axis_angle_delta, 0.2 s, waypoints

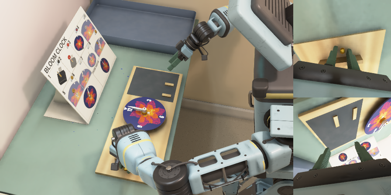R 435 -309 924, 57 30 -77, -8 95 31, 69. L 510 208 829, 0 0 -100, 93 -38 0, 26. Base. Camera 301 901 2031, 13 -66 -74, -97 -23 3

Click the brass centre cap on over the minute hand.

right position: 0.0 0.0 0.0; rotation: -0.33 0.94 0.07 0.3
left position: 0.0 0.0 0.1; rotation: 0.03 0.10 0.99 0.8
base: 0.0 0.1 0.0
